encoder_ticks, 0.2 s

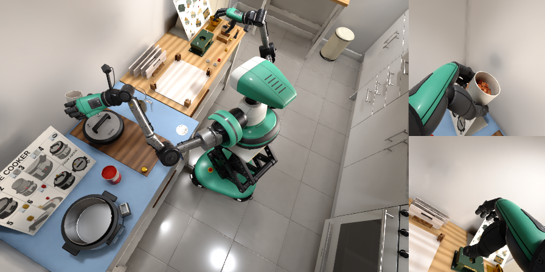R joints 105 43 -30 112 65 -95 33, 519 -146 1226, 47 18 -86, 81 31 50, 77, tips 15 1 124, 21 92 126, 4 93 125, -13 93 121, -27 93 108. L joints 91 80 -22 86 24 -89 80, 484 696 1234, 69 34 -63, 16 -93 -32, 49, tips 15 -12 124, 21 -75 126, 4 -77 125, -12 -76 122, -27 -71 109. Torso joints 140. Base. Camera -160 721 1986, 26 -39 -88, -66 -74 13
3245,2532,1708,3323,2791,969,2422,77,15,1,124,21,92,126,4,93,125,-13,93,121,-27,93,108,3078,2956,1800,3031,2323,1040,2954,49,15,-12,124,21,-75,126,4,-77,125,-12,-76,122,-27,-71,109,140,0,0,2048

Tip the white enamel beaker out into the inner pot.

3245,2532,1709,3324,2791,969,2422,76,15,1,124,21,92,125,4,93,125,-13,92,122,-28,94,108,3041,3042,1810,3038,2321,1019,2958,34,16,-37,120,21,-61,123,4,-70,124,-12,-72,121,-27,-72,109,140,0,0,2048
